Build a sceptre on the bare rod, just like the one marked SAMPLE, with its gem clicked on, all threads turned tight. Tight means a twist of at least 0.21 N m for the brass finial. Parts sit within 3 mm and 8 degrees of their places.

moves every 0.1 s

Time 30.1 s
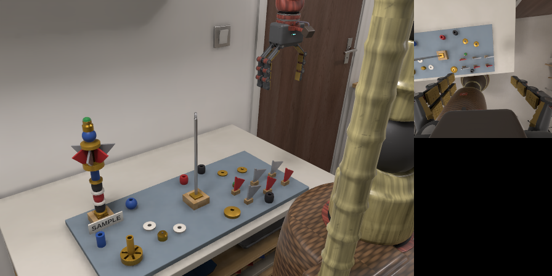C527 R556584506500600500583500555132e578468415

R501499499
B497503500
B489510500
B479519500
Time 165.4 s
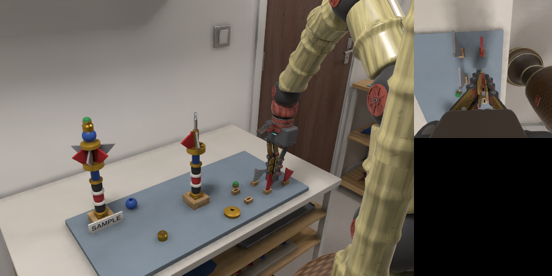C527 R555655492495600497560500420004e570515419

R493478495500505499500
R484471491500511499500
R473463485500518499500
R464458480500523499500
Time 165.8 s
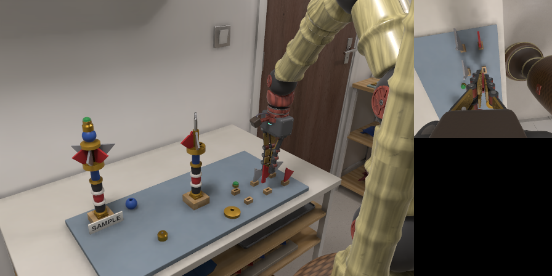C527 R549645489496600498548500412004e569510411

R459455477500527499500
R457455476500528499500
R457456477500529499500
R457457477499529499500
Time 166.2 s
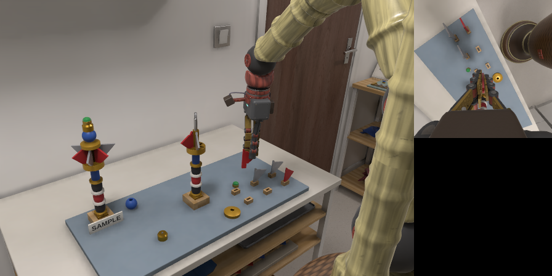C527 R532627480498600500511501401004e566503397

R458459478499528499500
R460461479499526499500
R465466482499523500500
R471473485499519500500
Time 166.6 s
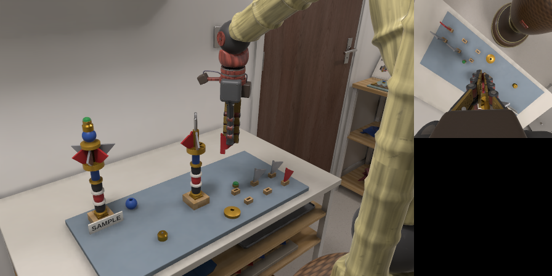C527 R515612471500600501475501403004e564500389

R479481490499514500500
R486487494499509500500
R493493497
hold
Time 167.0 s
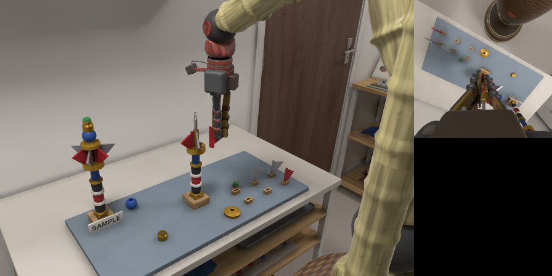C527 R508606468501600500461500408004e562499388

hold
hold
R501499500500501500500
hold
hold
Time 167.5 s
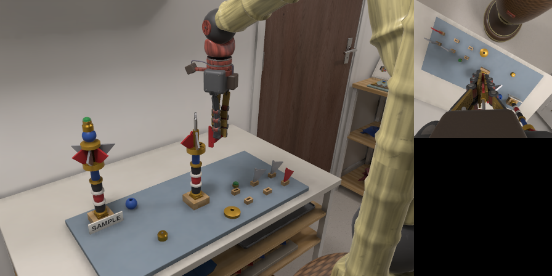C527 R508606468501600499460500408004e562499388

hold
R502498499
hold
hold
hold
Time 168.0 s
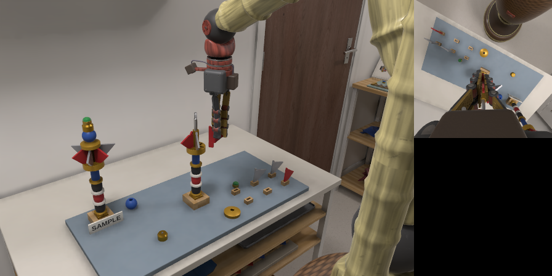C527 R508606468501600500461500408004e562499388

hold
R496498504500499501500
R491498507501498502500
R487500509501497501500
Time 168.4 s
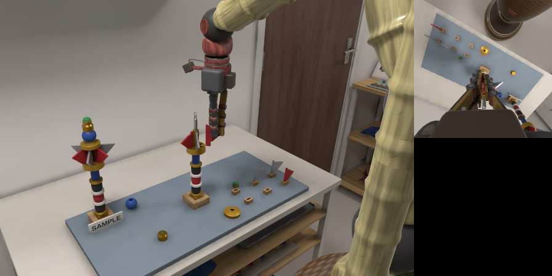C527 R506606470500600500462500407004e561500389

R486501507500497501500
R490501505
R496500502
R500501500
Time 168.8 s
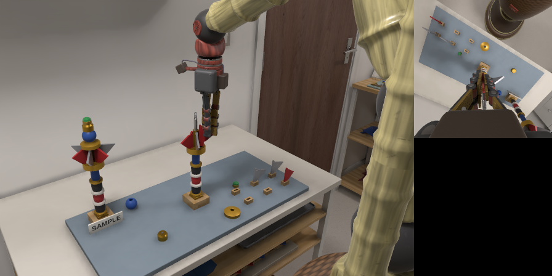C527 R501607472499600500464499407004e559501392

R502501500501500501500
R502502500
R501502500
R501501500
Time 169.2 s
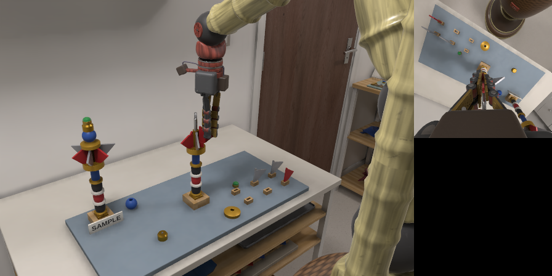C527 R501608472499600500464500407004e559501392

hold
hold
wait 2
R502498500
R503498500
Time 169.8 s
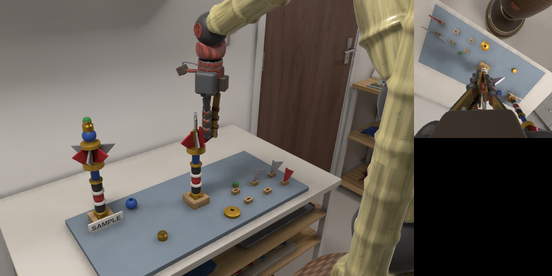C527 R502608472499600500464500407004e559501392

hold
hold
hold
R501503499500501500500
R501507499500503500500
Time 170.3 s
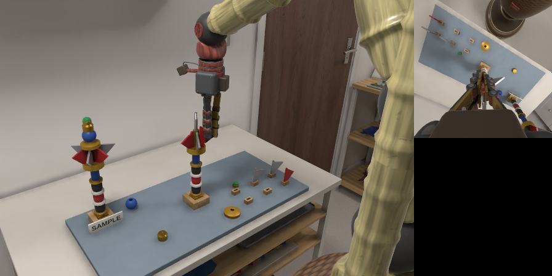C527 R502609472499600500464500407004e559501392

R501508498500505500500
R501504498500505500500
hold
R502499499500501500500
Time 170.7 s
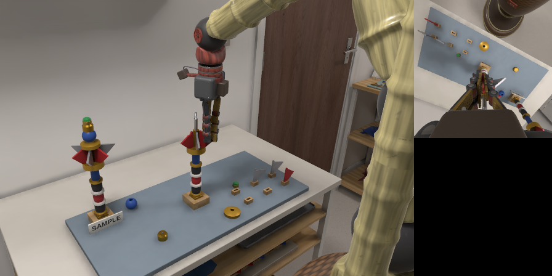C527 R502611472499600501458500409004e558501393

hold
hold
R501499500500500500510
R501499500500500500506
hold
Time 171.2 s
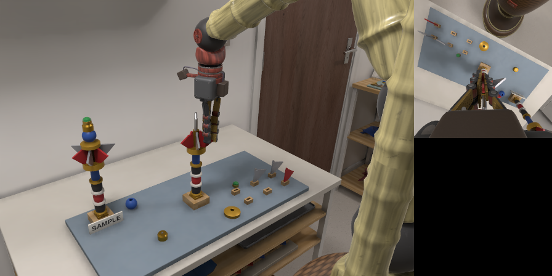C527 R502612472499600500458500409004e558501393

hold
R502498499
hold
hold
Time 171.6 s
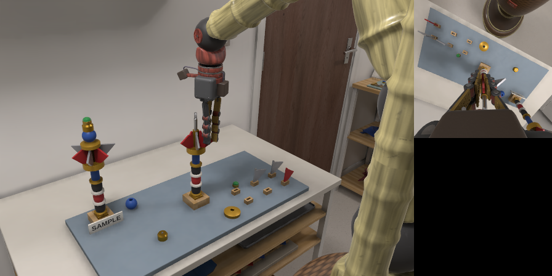C527 R502611472499600500458500409012e558501393

hold
R510494498500500500504
R521491496500498500500
R534492499500493501500
R542498505500486501500
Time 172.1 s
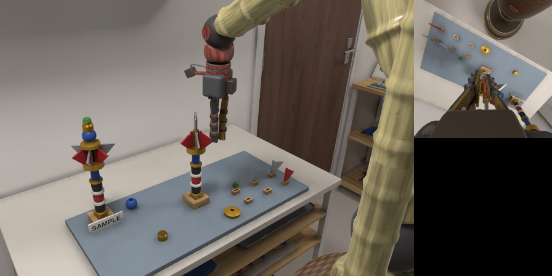C527 R509609471499600501462500408012e562500389

R545511516500479501500
R544522526500473500500
R540532532500470500500
R536535536501470501500
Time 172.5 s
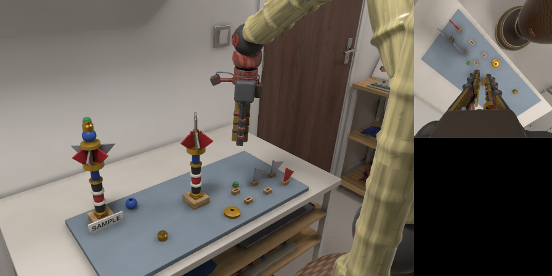C527 R526617480497600499496499400016e565501395

R533538535501470501500
R531538535501470500500
R529538533500471500500
R526537531500474500500
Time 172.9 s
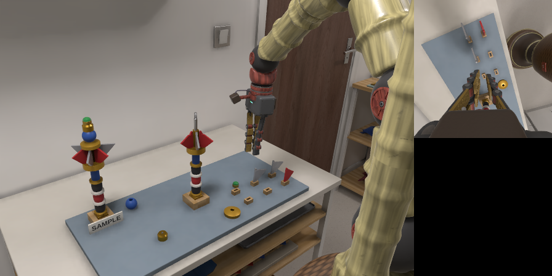C527 R539633495496600497537499407016e566509411

R521532525501478501500
R516527519501483501500
R510520512501489500500
R505515506501494499500
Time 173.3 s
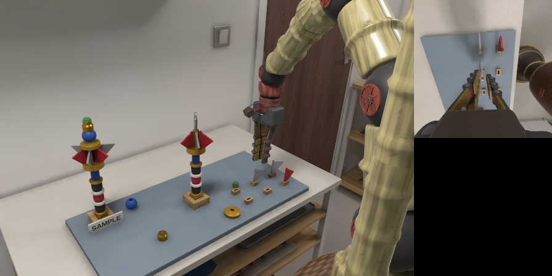C527 R546646504495600495559499419016e567516423

R502508502
R501502500501499500500
R500498499
hold
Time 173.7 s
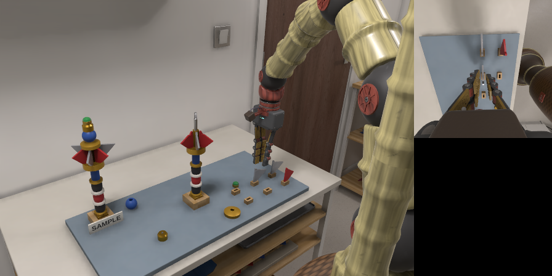C527 R547648505495600496561500421016e567517424

hold
hold
R499499499
R498499498
hold
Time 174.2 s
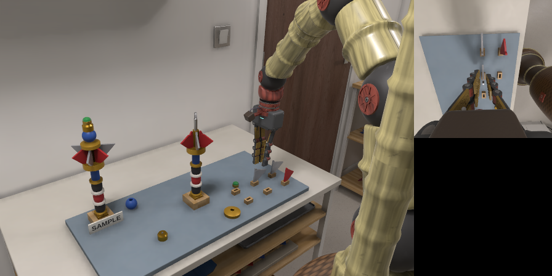C527 R546648505496600496561500421016e566517424

hold
R500498499
hold
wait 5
R500509498500501501500
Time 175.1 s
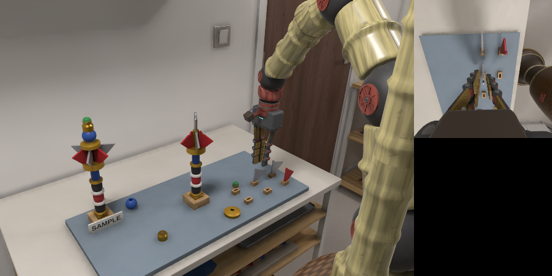C527 R546648504495600496561500421016e566517424

R501519498499501502500
R501524498499501502500
R500519500
R500510499
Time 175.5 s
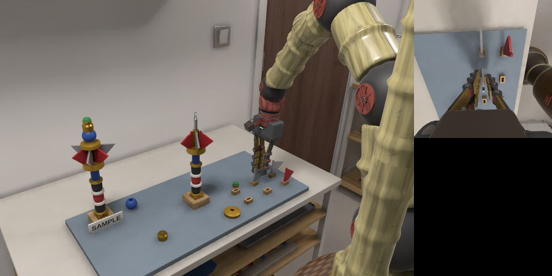C527 R546658504493600495560500420016e566521428

R500502498500500500500
hold
hold
R500498499500500500484
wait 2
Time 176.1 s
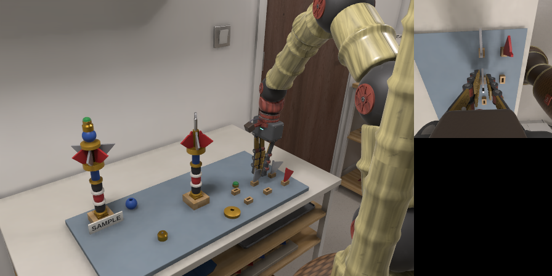C527 R546658504493600495560500420016e566521429

hold
hold
hold
hold
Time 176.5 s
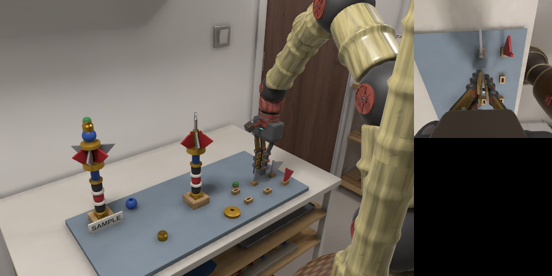C527 R546658504493600495560500420005e566521429

hold
R500495499
R500491499
R500487499
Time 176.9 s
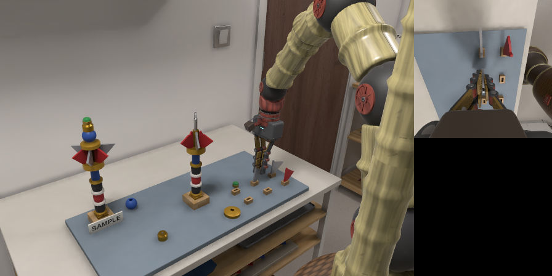C527 R546656504493600495560500420004e566521428

R498485498
R491476495
R482466491501500499500
R472455487
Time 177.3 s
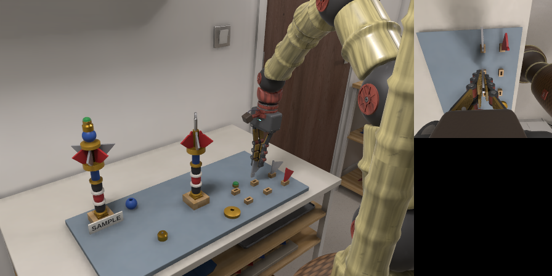C527 R543648503494600496560500420004e566516423

R463450482501500498500
R458448481501499498500
R457449480501499498500
R457450480501500498500
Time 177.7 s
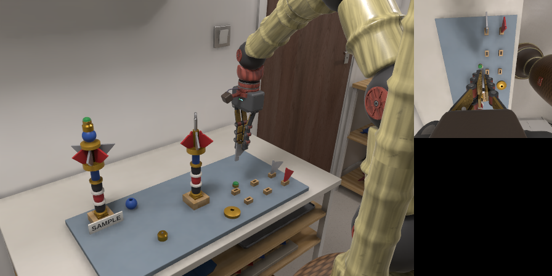C527 R527628495497600498561500420004e561508410

R458451481501500498500
R462457482
R468464485500500499500
R476475488
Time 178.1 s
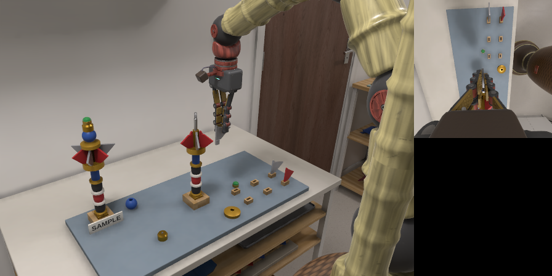C527 R511610488500600500561500420004e558504402

R483483492500500500500
R492491495
hold
hold
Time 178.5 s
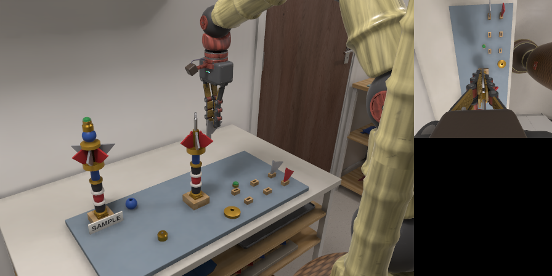C527 R506606486500600500561500420004e557504400

hold
hold
hold
R502499500
hold
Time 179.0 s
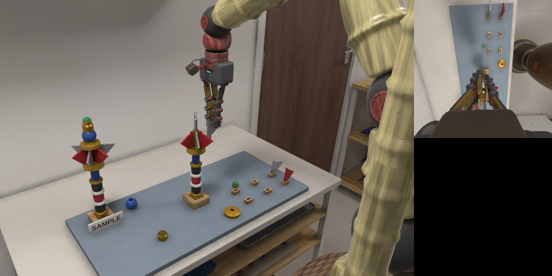C527 R506606486500600500561500420004e557504400

hold
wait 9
R496498496
R491498491
R487499488500499500500
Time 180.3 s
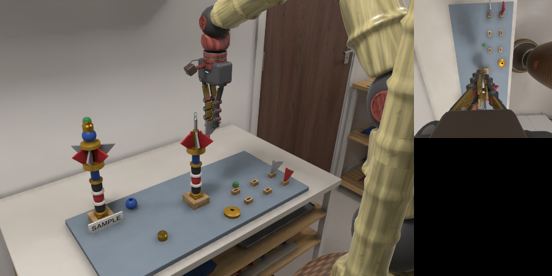C527 R505606485500600500561500420004e556503400

R487500489
R491500493
R496500496
R500501498
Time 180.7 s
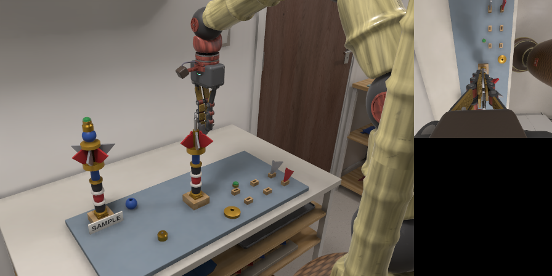C527 R500607482500600500561500421004e555504399

R502501499500500501500
R502502500
R502502500
hold
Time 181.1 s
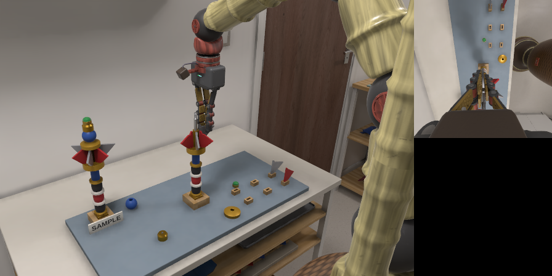C527 R500608481499600500561500421004e555504399

hold
R501497500
R501494499
hold
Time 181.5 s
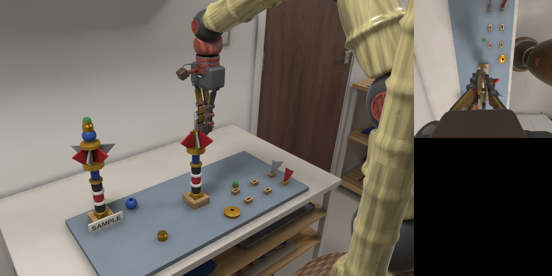C527 R500608481499600500561500421004e555504399

hold
R501501500
R501502500
hold
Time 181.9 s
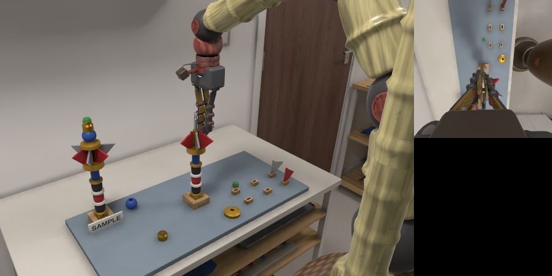C527 R500608481499600500561500421004e555504399

R502499499
R502499499
hold
hold
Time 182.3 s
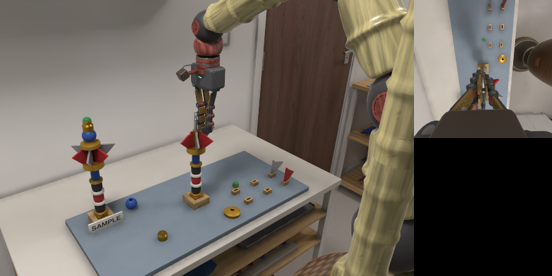C527 R500608481499600500561500421004e555504399

R501502500
R501505500
R501506500
R502505500
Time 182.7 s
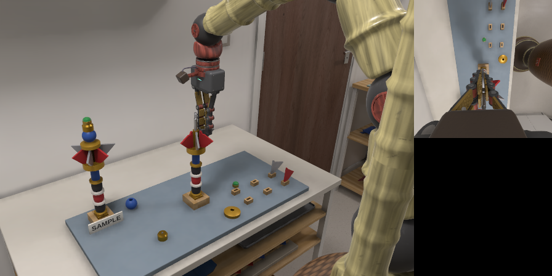C527 R500610481499600500561500421004e555504400

hold
hold
hold
R501499499500500500510
R501499499500500500506
